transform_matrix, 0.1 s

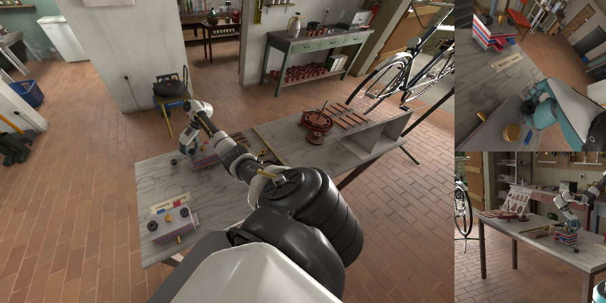R 520 -353 125, 2 0 -100, 19 98 0, 27, tips 15 24 124, 23 66 125, 6 67 125, -10 43 56, -22 42 51. Base. Head -50 49. Camera 44 -65 729, 42 -51 -75, -77 -64 0
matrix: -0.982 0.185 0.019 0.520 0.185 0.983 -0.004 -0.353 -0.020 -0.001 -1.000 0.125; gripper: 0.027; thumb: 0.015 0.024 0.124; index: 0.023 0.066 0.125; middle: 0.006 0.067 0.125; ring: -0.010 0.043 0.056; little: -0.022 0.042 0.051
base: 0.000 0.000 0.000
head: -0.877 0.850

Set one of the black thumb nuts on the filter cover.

matrix: -0.932 0.361 0.017 0.521 0.361 0.932 -0.007 -0.353 -0.018 0.000 -1.000 0.125; gripper: 0.012; thumb: 0.016 0.037 0.121; index: 0.022 0.061 0.124; middle: 0.006 0.061 0.123; little: -0.021 0.042 0.051
head: -0.876 0.850
